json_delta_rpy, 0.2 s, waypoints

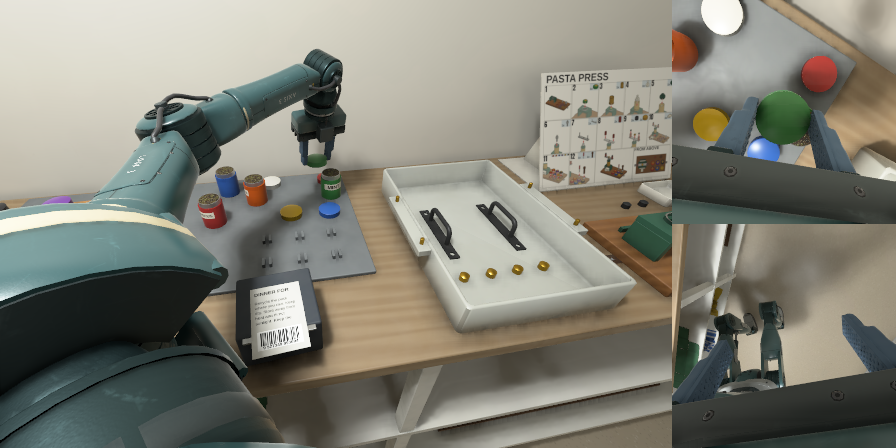R 392 -280 400, 0 0 -100, 0 -100 0, 110. L 539 570 117, 10 25 -96, 94 -33 1, 51. Base. Head 45 39. Camera 91 59 454, 55 55 -63, 70 -71 0

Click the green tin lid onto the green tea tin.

{"right": {"position": {"x": -0.7, "y": 0.9, "z": 0.5}, "rotation": {"roll": -0.1, "pitch": 0.0, "yaw": 0.0}}, "left": {"position": {"x": -0.5, "y": 0.5, "z": 0.1}, "rotation": {"roll": -0.1, "pitch": -0.1, "yaw": 0.0}, "grip": 0.36}, "base": {"forward": 26.1, "left": -17.6, "turn_left": 0.0}}
